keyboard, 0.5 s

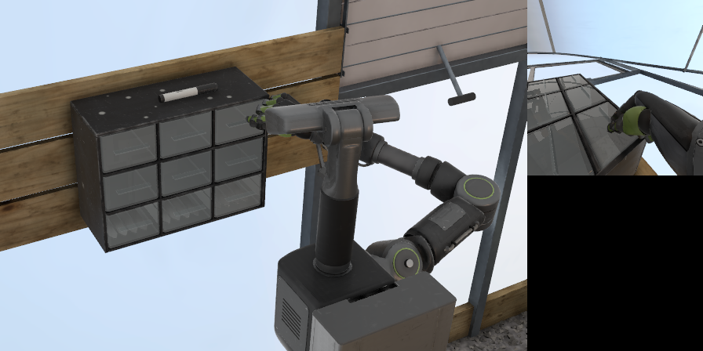R 14 938 1682, -86 32 39, -45 -83 -32, 0, tips 17 46 113, 19 64 112, 6 50 66, -12 46 60, -25 44 55. Camera 2187, 2 54 84, 100 -4 0

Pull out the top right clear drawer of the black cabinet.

> d11 s19 thumb 0 1 -1 middle 0 0 -3 ring 0 0 -3 little 0 0 -3
